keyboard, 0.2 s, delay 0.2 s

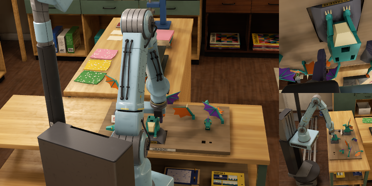R 42 964 1581, 3 97 25, -99 -1 15, 68. Base. Camera 1073, -2 47 88, 100 4 0

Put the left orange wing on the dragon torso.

> d20 r8 w29 k3 q16 l6 x23
